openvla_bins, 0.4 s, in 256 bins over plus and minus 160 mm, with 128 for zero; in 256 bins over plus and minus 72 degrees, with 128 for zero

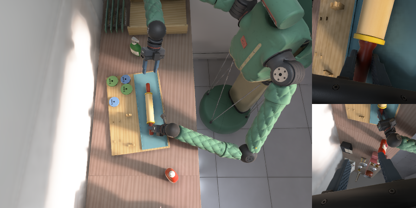R -31 -168 1227, -16 82 55, 87 -15 48, 53. L -30 158 1603, -62 1 79, 78 13 61, 27. Base. Camera 1607, -5 -33 -94

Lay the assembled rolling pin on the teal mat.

128 128 128 128 128 128 123 130 128 130 129 132 125 98 128 128 128
